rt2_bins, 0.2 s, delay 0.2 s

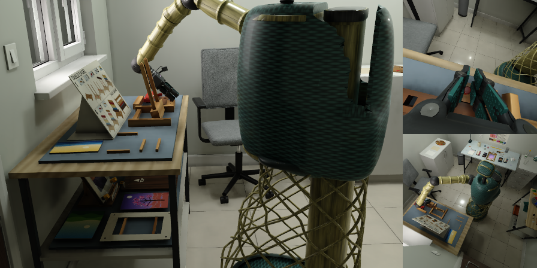R 732 -507 848, -64 -29 -71, -41 91 0, 12. Base. Camera -242 1325 1347, 39 -86 -33, -92 -40 -2

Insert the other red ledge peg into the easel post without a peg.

0 128 128 140 128 128 128 255 128 128 128
